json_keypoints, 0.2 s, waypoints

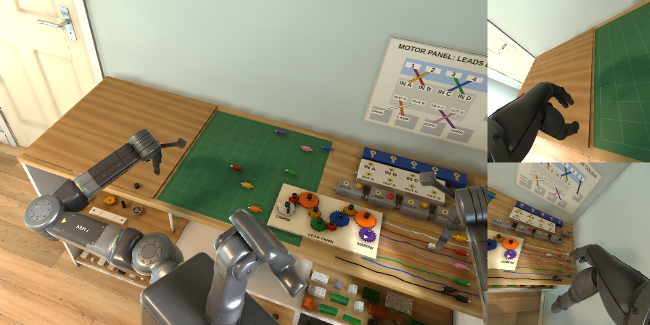R 564 -215 325, 0 0 -100, 100 0 0, 96, tips 15 -12 123, 21 106 124, 4 106 125, -13 107 122, -28 104 102. L 305 592 96, 0 -1 -100, -56 -83 0, 36, tips 15 -21 124, 24 -72 125, 7 -72 125, -9 -40 66, -21 -39 59. Base. Camera -156 -222 1058, 51 47 -72, 71 -71 4
{"right": {"points": [564.4, -214.6, 444.8, 506.1, -214.5, 325.0, 622.1, -214.6, 324.7], "thumb": [15.0, -12.0, 123.1], "index": [21.1, 105.6, 124.2], "middle": [3.9, 106.3, 125.3], "ring": [-12.5, 106.7, 121.6], "little": [-28.1, 104.4, 102.2]}, "left": {"points": [304.6, 592.9, 216.4, 289.5, 568.8, 96.4, 320.7, 615.6, 96.3], "thumb": [15.1, -21.0, 124.2], "index": [23.7, -72.0, 125.4], "middle": [6.8, -72.5, 125.5], "ring": [-9.4, -40.4, 65.7], "little": [-21.1, -39.2, 59.3]}, "base": [0.0, 0.0, 0.000]}

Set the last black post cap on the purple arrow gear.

{"right": {"points": [564.0, -214.8, 444.6, 505.7, -214.7, 324.7, 621.7, -214.8, 324.5]}, "left": {"points": [257.3, 619.0, 204.0, 243.7, 594.8, 83.8, 272.2, 643.7, 84.1], "thumb": [15.2, -20.8, 124.2], "middle": [6.7, -72.5, 125.4], "ring": [-9.5, -40.5, 65.8], "little": [-20.8, -39.3, 58.5]}, "base": [-0.1, 0.0, 0.000]}
